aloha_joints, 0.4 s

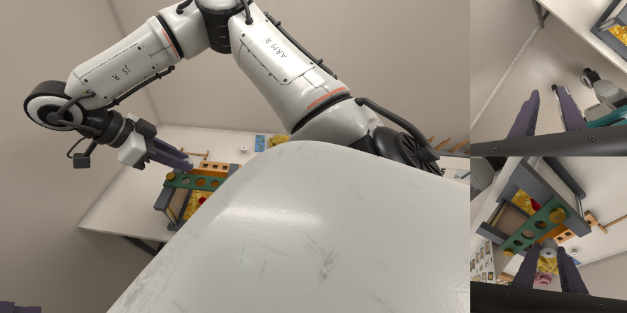R joints 117 24 -121 96 -66 105 0, 396 -240 225, -28 -51 -82, 88 -48 0, 32. L joints 111 36 -89 121 111 -93 -114, 339 109 268, 0 0 -100, -34 -94 0, 35. Torso joints 388. Base. Head -57 46. Camera 114 -67 558, 38 -58 -72, -84 -54 0
[1.933, 0.621, -1.555, 2.105, 1.936, -1.616, -1.993, 0.27, 2.037, 0.411, -2.116, 1.674, -1.159, 1.828, -0.002, 0.25, 0.388, 0.000, 0.000, 0.000, -0.994, 0.804]

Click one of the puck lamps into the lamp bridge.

[1.933, 0.622, -1.555, 2.105, 1.937, -1.616, -1.994, 0.27, 2.005, 0.351, -2.107, 1.618, -1.089, 1.812, 0.110, 0.01, 0.388, 0.000, 0.000, 0.000, -0.993, 0.803]
